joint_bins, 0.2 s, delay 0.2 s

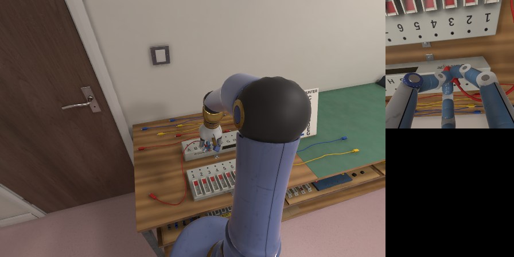R joints 12 14 4 115 -1 45 -62, 470 -62 933, 10 -1 -99, 58 81 5, 2, tips 0 -4 142, 11 3 145, -12 3 145. Torso joints 480. Base. Head -15 44. Camera 19 130 1509, 70 -19 -69, -26 -97 0

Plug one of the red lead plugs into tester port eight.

169 131 127 136 187 128 64 30 128 128 128 128 128 128 128 128 128 128 128 128 128 128 128
